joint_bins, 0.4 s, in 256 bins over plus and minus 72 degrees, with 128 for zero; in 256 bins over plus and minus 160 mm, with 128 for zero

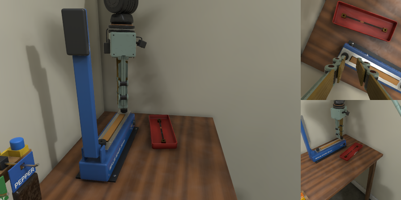R joints 21 53 78 2 48 -43, 905 -328 128, 2 2 -100, -35 94 2, 35. Torso joints 160. Camera 692 451 400, 13 -94 -32, -99 -14 1

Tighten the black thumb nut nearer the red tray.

129 131 125 125 129 131 51 128
